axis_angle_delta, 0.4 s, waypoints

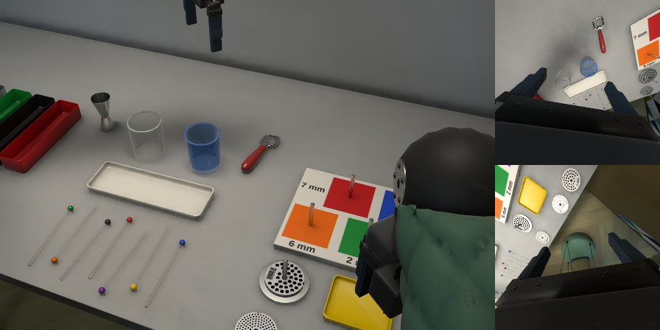R 627 -128 284, 0 0 -100, 0 -100 0, 110. L 696 541 287, 0 0 -100, 0 -100 0, 110. Camera 373 -296 765, 32 66 -68, 89 -45 -1

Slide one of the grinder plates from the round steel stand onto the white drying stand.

right position: 0.0 0.0 0.0; rotation: 0.81 -0.56 0.17 0.1
left position: -1.5 -14.3 -5.5; rotation: 0.84 -0.51 0.18 0.1
